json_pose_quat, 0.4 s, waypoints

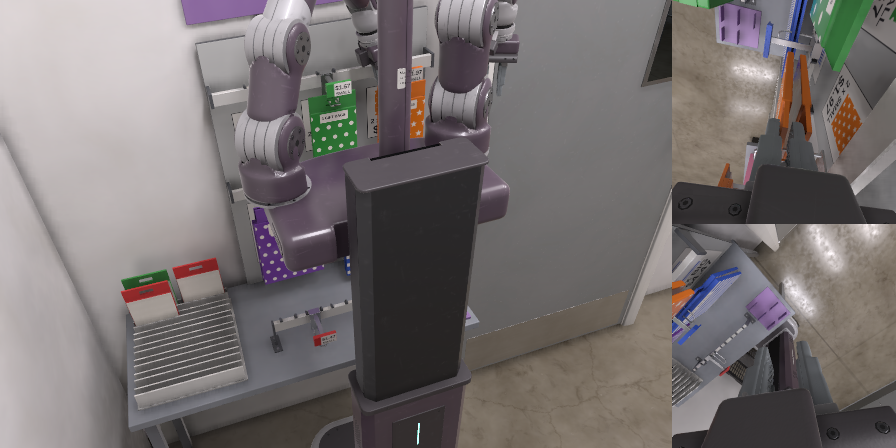R 244 -376 622, 0 -1 -100, -50 -87 0, 26. L 371 -159 620, 2 -24 -97, 100 2 2, 10. Base. Camera -819 320 1184, 76 -21 -61, -31 -95 -6
{"right": {"position": [0.244, -0.376, 0.622], "rotation": [0.003, 0.966, -0.258, 0.002], "gripper": 0.026}, "left": {"position": [0.371, -0.159, 0.620], "rotation": [0.094, 0.694, 0.709, -0.078], "gripper": 0.010}, "base": [0.000, 0.000, 0.000]}

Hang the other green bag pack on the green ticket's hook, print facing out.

{"left": {"position": [0.381, -0.158, 0.635], "rotation": [0.087, 0.702, 0.702, -0.084], "gripper": 0.037}}
